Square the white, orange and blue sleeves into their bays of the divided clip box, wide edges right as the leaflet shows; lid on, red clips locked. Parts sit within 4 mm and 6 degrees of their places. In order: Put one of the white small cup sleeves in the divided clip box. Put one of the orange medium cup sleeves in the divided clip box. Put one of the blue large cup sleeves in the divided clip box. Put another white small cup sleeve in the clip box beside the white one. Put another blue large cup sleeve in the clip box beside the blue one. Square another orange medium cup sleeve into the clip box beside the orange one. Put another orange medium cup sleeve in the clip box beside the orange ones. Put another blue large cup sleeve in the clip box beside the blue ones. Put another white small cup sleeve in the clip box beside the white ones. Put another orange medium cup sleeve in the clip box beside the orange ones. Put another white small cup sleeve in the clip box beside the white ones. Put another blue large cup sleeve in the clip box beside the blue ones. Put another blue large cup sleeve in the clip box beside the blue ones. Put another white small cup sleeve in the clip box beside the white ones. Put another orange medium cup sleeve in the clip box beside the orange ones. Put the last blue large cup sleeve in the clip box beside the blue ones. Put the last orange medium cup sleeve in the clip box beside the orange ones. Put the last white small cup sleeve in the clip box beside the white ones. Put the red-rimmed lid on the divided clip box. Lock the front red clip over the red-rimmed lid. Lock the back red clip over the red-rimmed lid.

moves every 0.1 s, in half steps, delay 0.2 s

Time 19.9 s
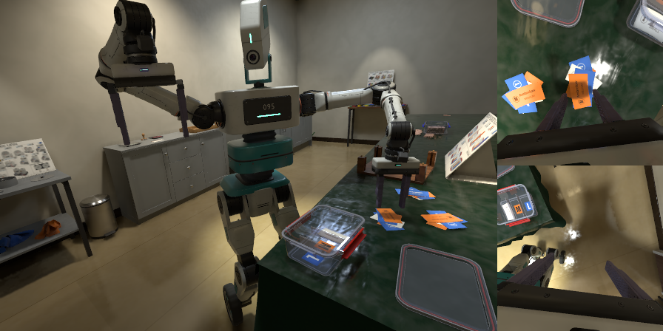C518 R441527396500600500407500463128e394482450 L618613436498600499402498520063e640517503

L500510500
L500506500
hold
hold
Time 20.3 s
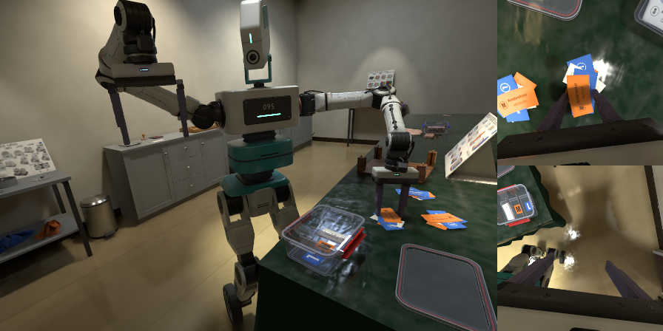C518 R441527396500600500407500463128e394482450 L619618436497600498402497520063e640519503

L500506500500500500493
hold
hold
hold
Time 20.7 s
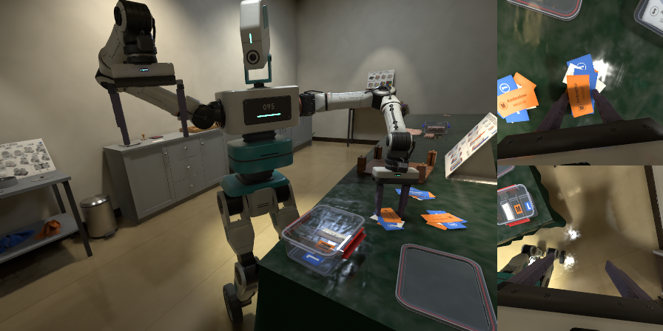C518 R441527396500600500407500463128e394482450 L618618436496600498402497520063e640519503

hold
hold
L502506502500500498495
hold
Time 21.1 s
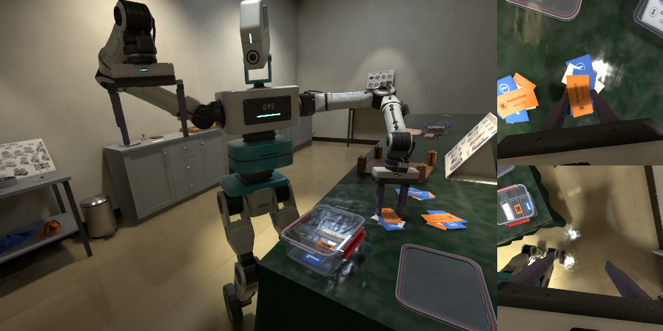C518 R441527396500600500407500463128e394482450 L618618436496600498402497520056e640519503

hold
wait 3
L502492502500500500490
L498474498500504498500
L480446478498530498500e494472487
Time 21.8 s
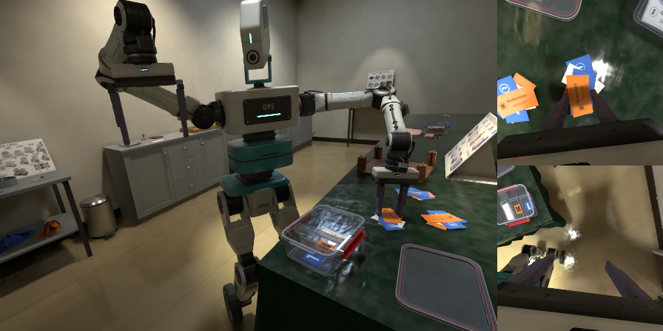C518 R441527396500600500407500463128e394482450 L618618436496600498402497520055e641519503

L459426458500558498500
L443422434500576498500
L433430414498586498500
L425444404498588498500e447478404
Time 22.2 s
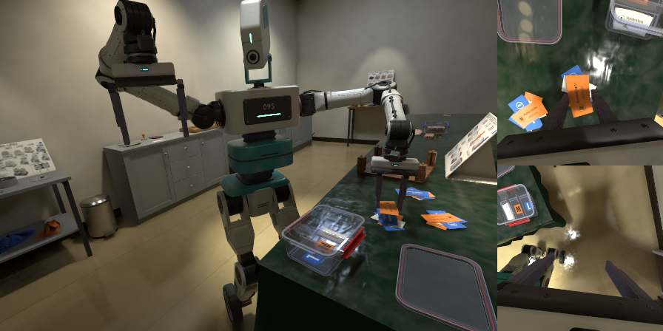C518 R441527396500600500407500463128e394482450 L613605430497600498413498549054e639514499

L419454401498588498500e436486400
L410466404498590498500e425494402
L400478414498590498500e418502409
L387490430496590497500e417504423
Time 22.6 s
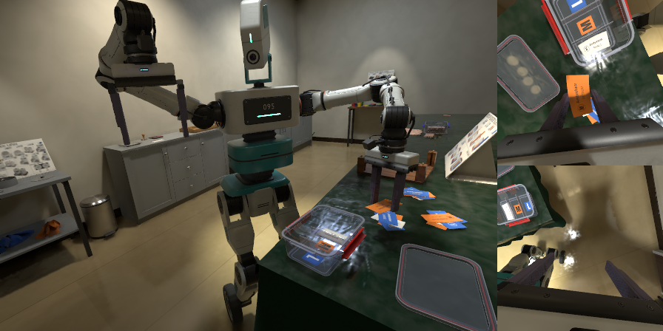C518 R441527396500600500407500463128e394482450 L593593406498600500471499596054e623510473

L377500450496588497500
L373512482498588498500
L375522507498586500500
L400522522498570502500e463508479
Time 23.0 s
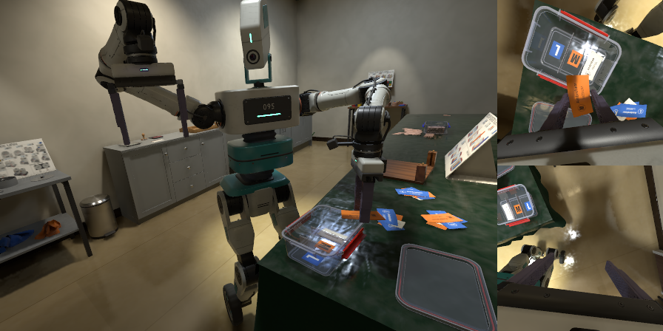C518 R441527396500600500407500463128e394482450 L570592395500600501529500596054e609511461

L432516528500550500500
L466508518500526500500
L489504506500510502500
hold
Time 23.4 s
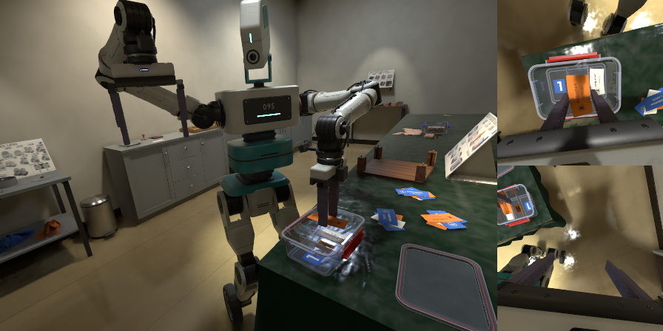C518 R441527396500600500407500463128e394482450 L550596400501600500571500571054e599513455

hold
hold
L500540502500500500506
L498578502
